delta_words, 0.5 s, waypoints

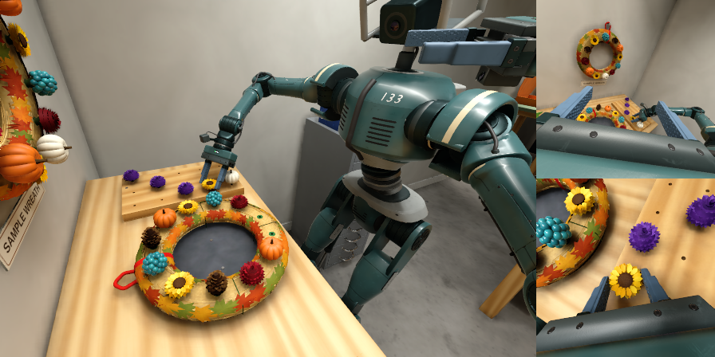R -175 448 702, -28 81 -52, -88 0 47, 54. L 199 3 356, -95 7 30, 29 -12 95, 110. Base. Camera 473, 3 51 86, 100 -5 0

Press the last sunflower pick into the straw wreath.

R right 17 up 79 near 19 close 10 L right 0 B500500500
